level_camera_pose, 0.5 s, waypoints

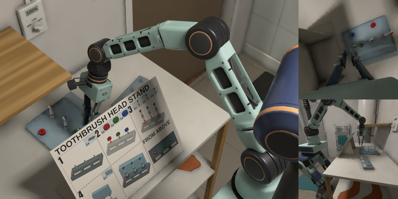R -200 1133 884, -23 95 -22, -67 1 74, 16. Base. Camera 2078, 0 75 66, 100 -1 0
R450783471477595478433501574016 B500500500

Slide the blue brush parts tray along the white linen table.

R448799466480595477426501567016
